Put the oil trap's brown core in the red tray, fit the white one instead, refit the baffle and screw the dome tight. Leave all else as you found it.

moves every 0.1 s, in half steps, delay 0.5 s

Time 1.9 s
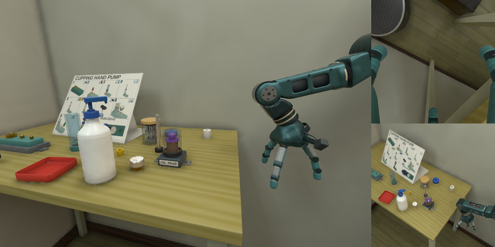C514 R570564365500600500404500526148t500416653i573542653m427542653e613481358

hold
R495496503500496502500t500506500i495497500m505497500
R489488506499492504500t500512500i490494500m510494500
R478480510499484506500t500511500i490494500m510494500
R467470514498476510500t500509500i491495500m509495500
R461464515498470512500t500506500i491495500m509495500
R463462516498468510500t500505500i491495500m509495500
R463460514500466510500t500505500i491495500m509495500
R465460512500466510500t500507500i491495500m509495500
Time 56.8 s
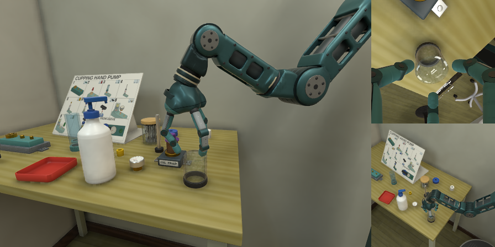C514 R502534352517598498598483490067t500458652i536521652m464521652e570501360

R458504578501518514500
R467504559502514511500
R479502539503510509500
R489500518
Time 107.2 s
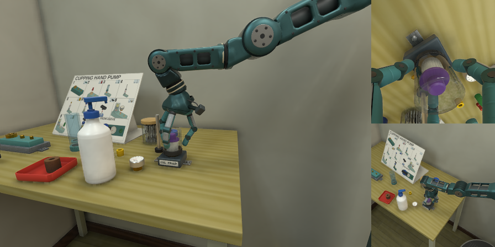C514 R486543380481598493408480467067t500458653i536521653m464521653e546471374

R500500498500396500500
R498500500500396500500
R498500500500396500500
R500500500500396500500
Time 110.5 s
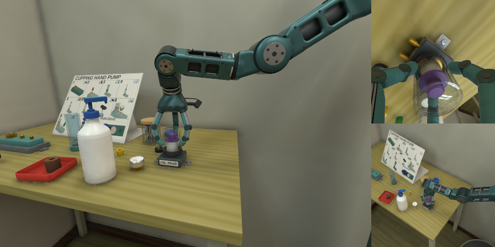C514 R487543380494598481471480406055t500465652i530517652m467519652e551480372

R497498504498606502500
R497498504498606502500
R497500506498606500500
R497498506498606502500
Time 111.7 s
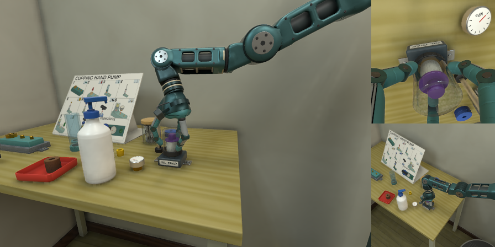C514 R486543379491598518456480587055t500464652i530517652m467519652e550477377

R501498506502606500500i478488490m522486491
R501498504502604500500
R503498505502600502500
R501498504502584502500
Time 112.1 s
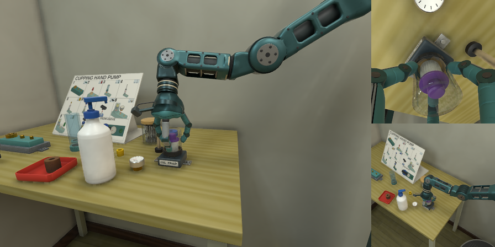C514 R486543379505598519522480595055t500464652i529517652m468519652e553482377

R502498502500564500500
R502498502500536500500
Rm522486492
R500498500m522486492
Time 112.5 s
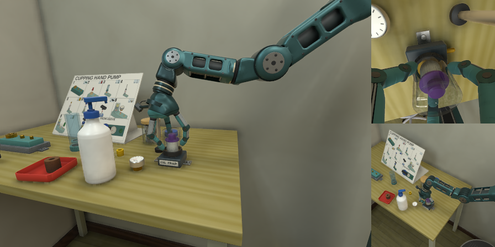C514 R486543380518598508588480543055t500464652i529517652m467519652e557488375

Rm522486492
Rt500514495i483491493m517489494
Rt500505499i494497499m506496499
Rt500499500i501500500m499500500
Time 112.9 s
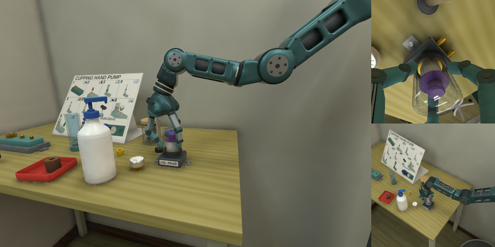C514 R486543380519598500598481506055t500465652i529517652m467519652e558489375

R502498500t500499500
Rt500498500i501501500m499501500
Rt500498500i502501500m498501500
R502500500500496500500t500496500i505503500m496502500
R500500498500474500500
R500500498500450500500m499501500
R500498498500426500500m501499500
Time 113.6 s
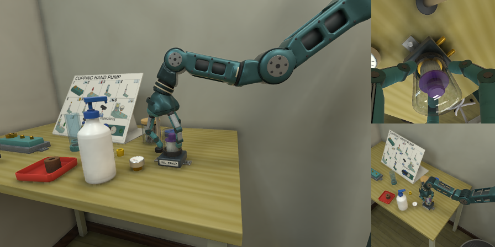C514 R486543380520598501598480506060t500462653i531518653m465520653e558489375

R502500498500406500500
R502500498500398500500
R502500498500396500500
R502498500500396500500
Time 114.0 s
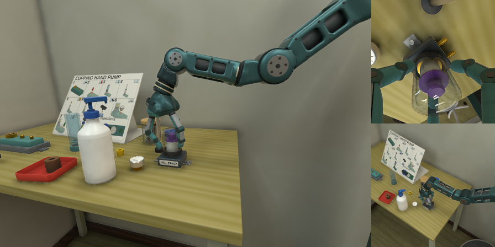C514 R486543380519598505595480525068t500458653i536521653m462522653e557489375

R500498500500396500500
R502500500500396500500
R502500500500396500500
R502500500500396500500
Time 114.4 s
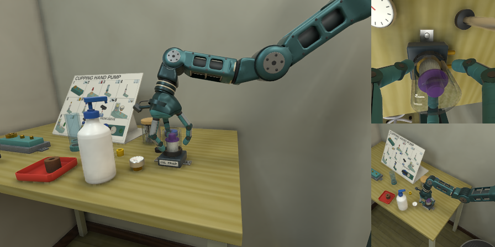C514 R487543380512598516561480577067t500458653i536521653m463521653e556487376

R502498500500396500500
R502498502500396500500
R500498502500396500500
R500500500500396498500
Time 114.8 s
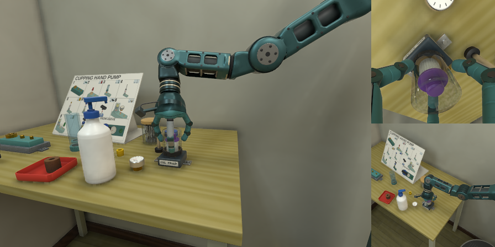C514 R487543380497598520488480597067t500458653i536521653m463521653e552481377

R502500500500396498500
R502498502500396500500
R500498502500396500500
R500500500500396500500
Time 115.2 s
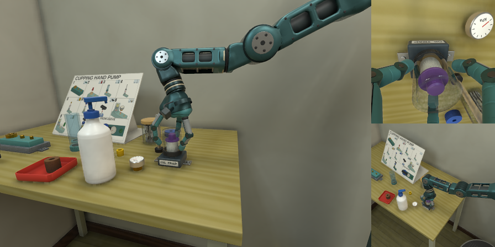C514 R487543380483598512423479560067t500458653i536521653m463521653e548475377

R500500500500394500500
R498500502500396500500
R498500502502396500500
R498500500502396500500
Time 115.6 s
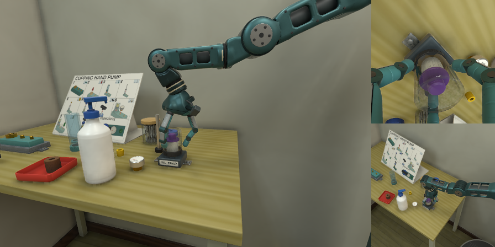C514 R486543380480598495405480478067t500458653i536521653m463521653e546471374

R498500500500396500500
R498500500500396500500
R500500500500396500500
R500500498500396500500
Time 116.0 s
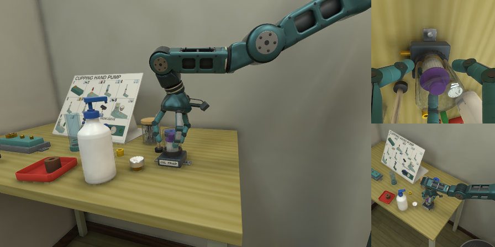C514 R486543381488598484441480422067t500458653i536521653m463521653e548475373

R498500500500396502500
R498500500500396502500
R500500498500400500500
R500500498500416500500
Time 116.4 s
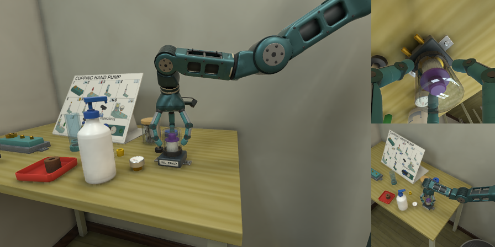C514 R486543380505598481524480405067t500458653i536521653m463521653e553484372

R500500500500438502500
R500500502500466502500
R500500502500488500500
hold
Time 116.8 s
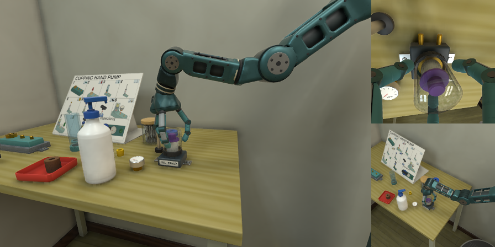C514 R486543380517598490584480450067t500458653i536521653m463521653e557488373

hold
Rt500503500i497498500m503498500
Rt500505500i495497500m505497500
Rt500505500
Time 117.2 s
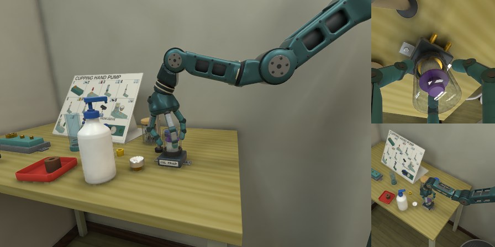C514 R486543380519598495595481477067t500458653i536521653m463521653e558489374

R502500500500502500500t500506500i495497500m501500500
Rt500502500i495497500
R500500500500504500500t500504499i495497499m506497499
R502500500500524498500t500511496i487493495m515491495
R502500500500550498500t500517494i480488491m523487491
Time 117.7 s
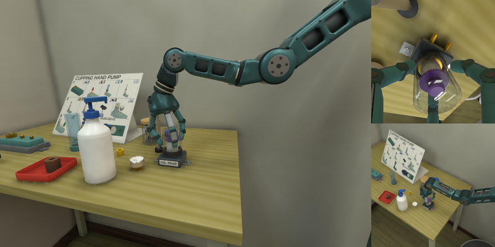C514 R486543380519598495595480477061t500461653i533519653m466520653e557489374

R502500502500576500500t500519493i478487490m524486490
R502500502500594500500t500518494
R502498502500602500500
R502498502500604500500
